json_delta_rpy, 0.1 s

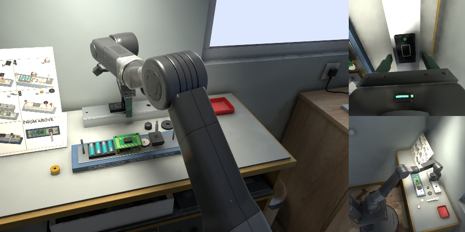R 747 132 53, 0 0 -100, 100 0 0, 82. Base. Camera -51 255 587, 76 -29 -58, -31 -95 7

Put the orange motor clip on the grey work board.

{"arm": {"position": {"x": -5.4, "y": 0.8, "z": 11.6}}}
